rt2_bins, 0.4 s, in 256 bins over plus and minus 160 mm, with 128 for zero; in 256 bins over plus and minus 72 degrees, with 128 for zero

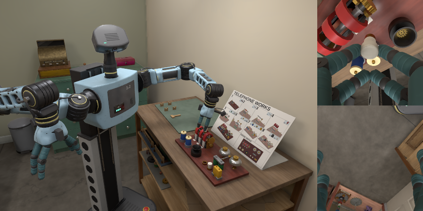R 250 -459 311, -1 1 -100, 0 100 1, 112, tips 19 -66 131, 19 66 131, -19 66 131, -19 -66 131. L 462 228 158, -21 -1 -98, 22 -98 -3, 16, tips 18 15 131, 19 -17 131, -19 -7 128, -19 7 128. Base. Camera 801 -739 735, -49 77 -41, 85 53 -1

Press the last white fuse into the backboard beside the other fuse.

0 128 128 128 128 128 128 0 128 128 128 128 128 128 128 128 128 128 128 128 154 69 111 128 128 130 254 128 128 128 128 128 128 128 128 128 128 128 128 128 128 128
